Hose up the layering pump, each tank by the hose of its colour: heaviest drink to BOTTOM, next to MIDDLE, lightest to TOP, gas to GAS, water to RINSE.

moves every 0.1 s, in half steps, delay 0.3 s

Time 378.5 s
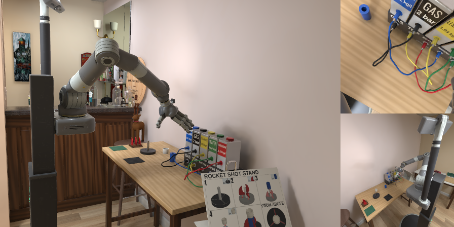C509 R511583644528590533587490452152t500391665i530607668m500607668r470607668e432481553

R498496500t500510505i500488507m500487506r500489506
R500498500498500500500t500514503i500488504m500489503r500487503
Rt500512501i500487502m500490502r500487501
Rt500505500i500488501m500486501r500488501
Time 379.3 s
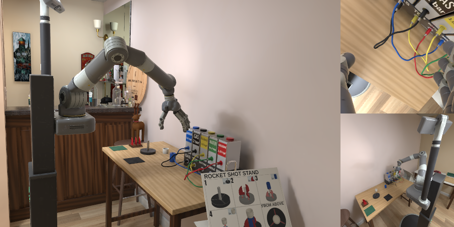C509 R511582644519596518590490458140t500413676i530579679m500577679r470578678e436478563

Rt500511500i500489500m500489500r500489500 B500500464
Rt500510499i500490500m500489500r500489500 B500500456
Rt500511499i500490500m500489500r500489500 B500500449
R500500498t500511499i500489500m500489500r500489500 B500500442
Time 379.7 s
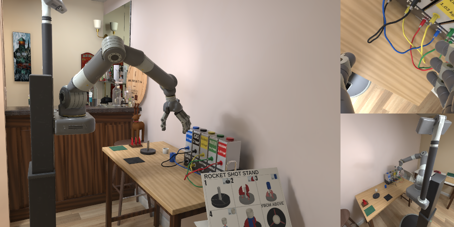C509 R514582633521596517587490452124t500418677i530568679m500566678r470566678e434478559

Rt500512500i500489500m500489500r500488500 B500500437
Rt500512500i500489500m500488500r500488500 B500500432
Rt500512500i500489500m500488500r500488500 B499500428
Rt500512500i500488500m500488500r500488500 B499500424
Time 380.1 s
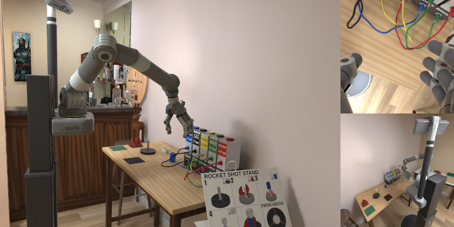C509 R518582603523596513576490436097t500431676i530553679m500552678r470551678e425478544

R499500498500502500500t500512500i500488500m500495500r500495500 B500500422
Rt500511500i500495500m500495500r500495500 B500500420
Rt500511500i500495500m500497500 B500500419
Rt500511500 B500500419
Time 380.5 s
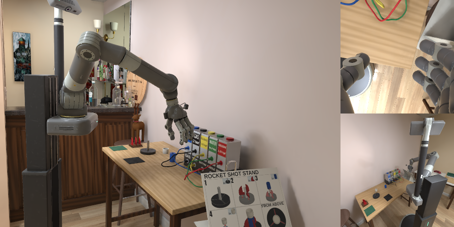C509 R515582566526596507559490420071t500444676i530540679m500539678r470538678e411478530

Rt500512500 B500500421
Rt500506499i500496499m500496499r500496499 B499500423
Ri500500499m500499500r500499500 B499500426
Rt500504499i500498499m500498499r500498499 B500500429
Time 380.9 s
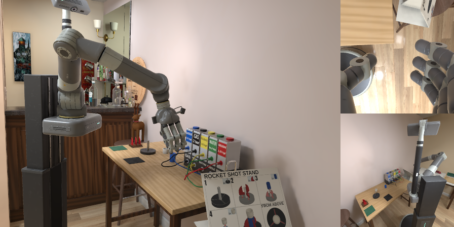C509 R505582533527596501540490409059t500455676i530536679m500536678r470536678e398478522

Rt500503500i500501500m500501500r500501500 B500500434
R501500501 B500500440
B500500446
B500500452
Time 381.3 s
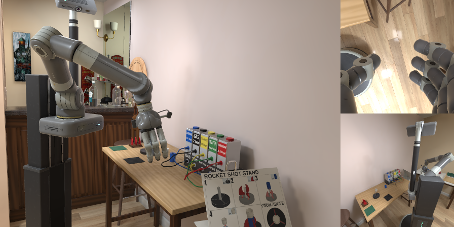C509 R485582498526596495516490402050t500461676i530535678m500534678r470534678e376478514

R502500501 B499500460
B499500468
R501500503 B500500475
B500500483
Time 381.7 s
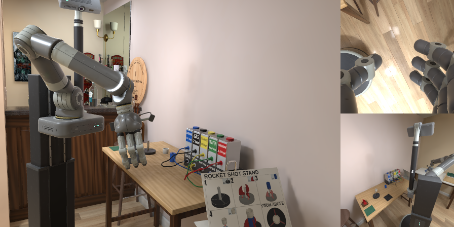C509 R469582481525596491501490400050t500462676i530535678m500535678r470535678e363478512

R504500502500498500500 B500500493
B505500499
B516500500
B531500501
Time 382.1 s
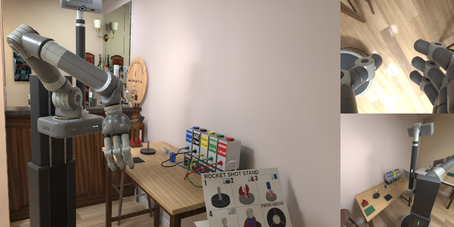C509 R462582475524596489496490401050t500462676i530535678m500535678r470535678e359478512

B543500502
B552500502
B557500501
B558500501
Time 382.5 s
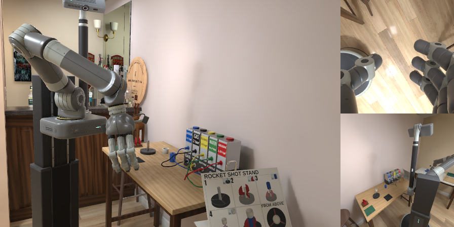C509 R472582468525596489496490401050t500462676i530535678m500535678r470535678e368478504

B555500500
B549500500
B539500500
B526500500
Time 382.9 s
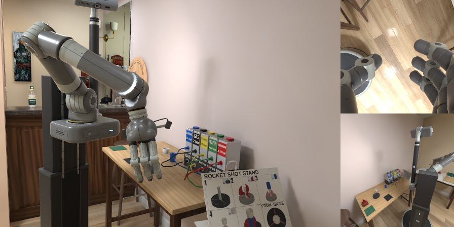C509 R492582452524596490496490401050t500462676i530535678m500535678r470535678e388478489

B511500500
hold
hold
hold
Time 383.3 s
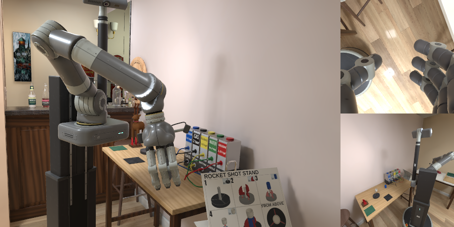C509 R502582444524596490496490401050t500462676i530535678m500535678r470535678e397478481

hold
hold
hold
hold
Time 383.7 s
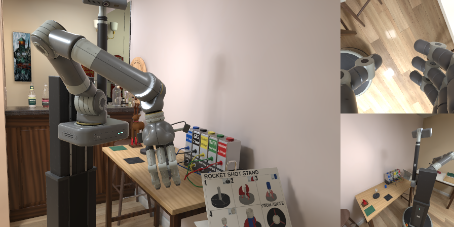C509 R501582445524596490496490401050t500462676i530535678m500535678r470535678e397478481

hold
E501500
E515501
E542502
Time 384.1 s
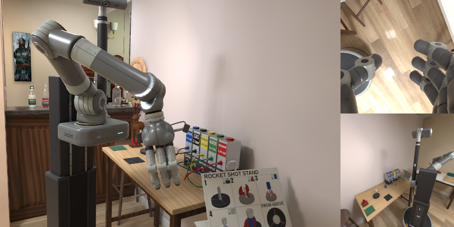C509 R501582445525596489496490401050t500462676i530535678m500535678r470535678e397478481

E576504
E606506
E627507
E635508
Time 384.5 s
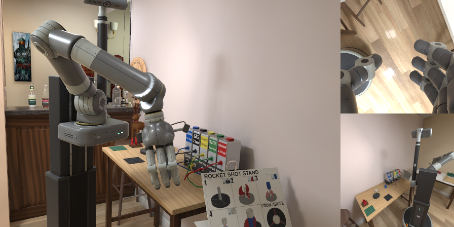C509 R501582445525596489496490401050t500462676i530535678m500535678r470535678e397478481

E629507
E609506
E576504
hold
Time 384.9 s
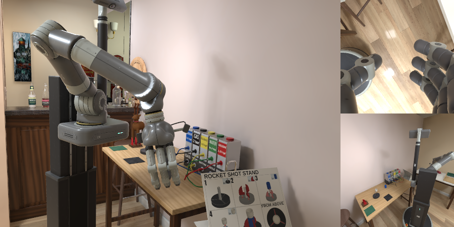C509 R501582445525596489496490401050t500462676i530535678m500535678r470535678e397478481

hold
hold
hold
hold
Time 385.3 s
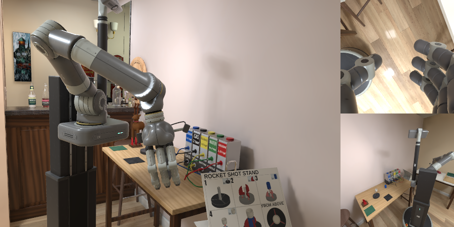C509 R501582445525596489496490401050t500462676i530535678m500535678r470535678e397478481

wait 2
R519502520498498502500
R540506543
R563508569497496504500e559488503
R579508585495494507500e577490504
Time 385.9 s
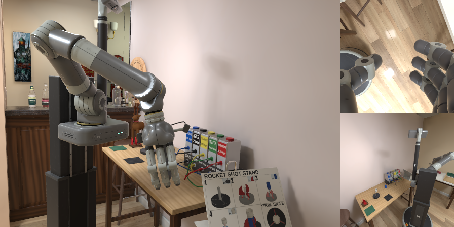C509 R502582446524596489497490401050t500462676i530535678m500535678r470535678e399478481

R584510590495492507500
R584512590495492507500
R584512590495492507500e595500514
R584512590495494505500e595508514
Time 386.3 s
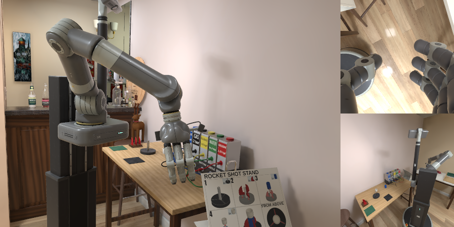C509 R516584461521597488501487401050t500462676i530535678m500535678r470535678e410476482

R584512590495494505500e597510520
R584512590495492505500e598514526
R582514593495492507500e598520530
R582514593495492507500e599524536
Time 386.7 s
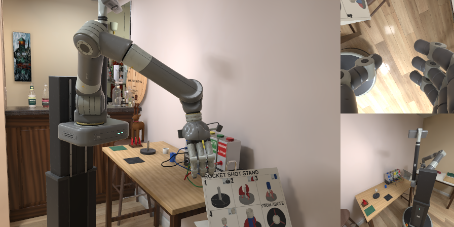C509 R536587484516597484507483402050t500462676i530535678m500535678r470535678e436476487

R584514590493492505500e598528542
R584516590493492505500
R584518590495492505500
R582520591495492505500
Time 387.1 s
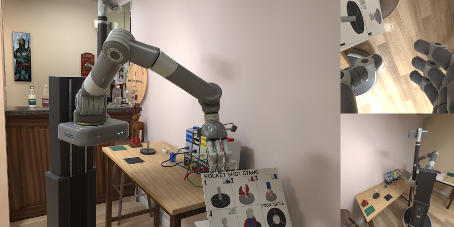C509 R554590504512597481514479403050t500462676i530535678m500535678r470535678e459482495

R582524589495490505500e589550565
R582526589495490505500e585558570
R579530587495494505500e581560581
R577532583494494503500e571562584
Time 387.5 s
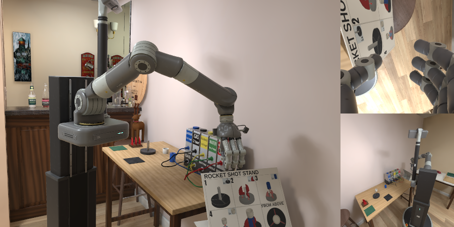C509 R573595524509597478521476405050t500462676i530535678m500535678r470535678e480492509

R563532569e555558572
R544528549498498498500e537546552
R523516521
R507504505
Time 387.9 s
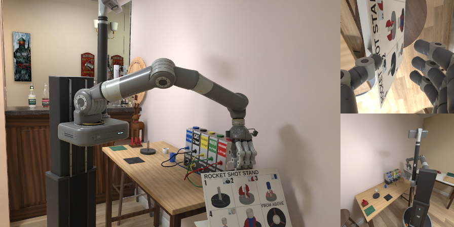C509 R589602542506597475526474407050t500462676i530535678m500535678r470535678e496506528

hold
hold
hold
hold
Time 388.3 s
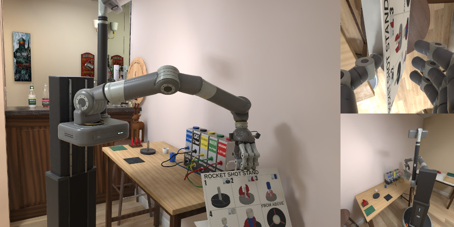C509 R592604546507596474526473407050t500462676i530535678m500535678r470535678e498509531

R498522500t500505500i500495500m500495500r500495500
R498546500
R498556500
R500552500t500505500i500495500m500495500r500495500
R500536500t500505500i500495500m500495500r500496500
